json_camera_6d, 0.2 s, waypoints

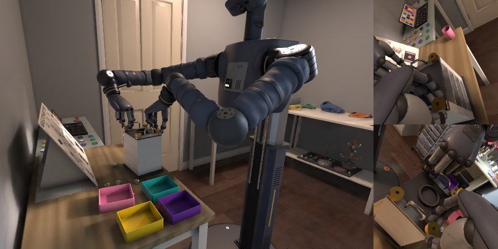R -261 6 881, -3 96 26, 79 18 -58, 19, tips 15 30 124, 23 64 125, 6 64 124, -10 40 62, -21 40 56. L -117 20 850, -3 97 25, 79 18 -59, 18, tips 16 -30 124, 23 -64 125, 6 -63 125, -10 -40 63, -21 -39 57. Base. Camera 437, 3 -96 -26
{"right": {"position": [-0.261, 0.006, 0.881], "rotation": [0.608, -0.187, 0.772, 0.793, 0.185, -0.581], "gripper": 0.019, "thumb": [0.015, 0.030, 0.124], "index": [0.023, 0.064, 0.125], "middle": [0.006, 0.064, 0.124], "ring": [-0.010, 0.040, 0.062], "little": [-0.021, 0.040, 0.056]}, "left": {"position": [-0.117, 0.020, 0.850], "rotation": [0.613, -0.183, 0.769, 0.790, 0.178, -0.587], "gripper": 0.018, "thumb": [0.016, -0.030, 0.124], "index": [0.023, -0.064, 0.125], "middle": [0.006, -0.063, 0.125], "ring": [-0.010, -0.040, 0.063], "little": [-0.021, -0.039, 0.057]}, "base": [0.000, 0.000, 0.000]}

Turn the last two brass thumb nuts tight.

{"right": {"position": [-0.260, 0.006, 0.881], "rotation": [0.902, -0.083, 0.423, 0.430, 0.250, -0.868], "gripper": 0.003, "thumb": [0.016, 0.041, 0.121], "index": [0.023, 0.060, 0.124], "middle": [0.006, 0.062, 0.123], "ring": [-0.010, 0.041, 0.059], "little": [-0.021, 0.040, 0.055]}, "left": {"position": [-0.117, 0.019, 0.850], "rotation": [0.904, -0.078, 0.419, 0.425, 0.246, -0.871], "gripper": 0.003, "thumb": [0.016, -0.040, 0.122], "index": [0.023, -0.059, 0.124], "middle": [0.006, -0.059, 0.124], "ring": [-0.010, -0.040, 0.061], "little": [-0.020, -0.040, 0.055]}, "base": [0.000, 0.000, 0.000]}
